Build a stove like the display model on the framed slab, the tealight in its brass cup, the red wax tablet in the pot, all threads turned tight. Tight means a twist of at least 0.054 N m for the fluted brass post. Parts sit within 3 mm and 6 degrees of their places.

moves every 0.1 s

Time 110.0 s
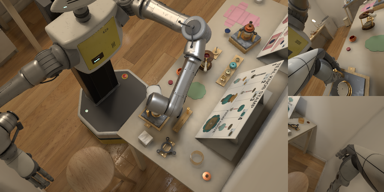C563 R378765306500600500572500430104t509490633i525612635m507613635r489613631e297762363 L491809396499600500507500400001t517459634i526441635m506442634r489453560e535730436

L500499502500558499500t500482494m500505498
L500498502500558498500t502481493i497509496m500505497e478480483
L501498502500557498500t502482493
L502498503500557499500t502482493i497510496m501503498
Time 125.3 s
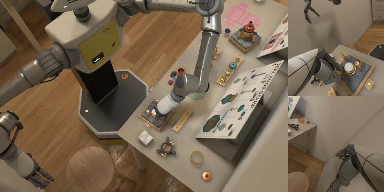C563 R378765306500600500572500430104t509490633i525612635m507613635r489613631e297762363 L498807379500600501584499555007t516463635i526440636m507438635r489457571e549724463

L500499501499500500500t501493498i499503499m500505499
Lt501489497i499504498m500506498r500500497
L500499501499506500500t501489497
L500499501500527500500t501490497r500500497
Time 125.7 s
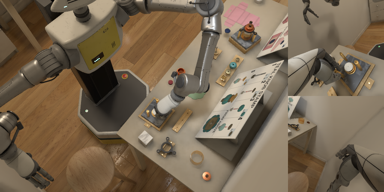C563 R378765306500600500572500430104t509490633i525612635m507613635r489613631e297762363 L499807379500600500588500548004t517461634i526441635m507440635r489457568e550725463

L500499501500546500500t501490497r500500497
L500499501500555500500t501490496i498505498m499505497r500500497
L500499501500557500500t501488496i498506498m499506497r500500497
L499499501501557499500t501487496m499507497r500499497
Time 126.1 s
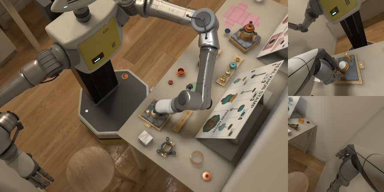C563 R378765306500600500572500430104t509490633i525612635m507613635r489613631e297762363 L499807379500600499596500472004t517460634i526440635m507440635r489456565e545733449

L499499501501557499500t501488496i498507497r500499497
L500499501501556499500t501487496r500499497
L500499502500556499500t501487495r500499498e466493461
L500499502500557499500t501487496
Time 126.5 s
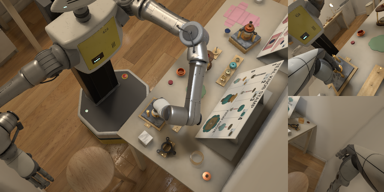C563 R378765306500600500572500430104t509490633i525612635m507613635r489613631e297762363 L499807379499600499545499411003t517460634i525441635m506441635r489455561e532733433

L500499502500557498500t501487496r500498499
L500499502501557498500t501487496i499506498
L500499502501557498500t501487495
L500499502500556499500t501486495
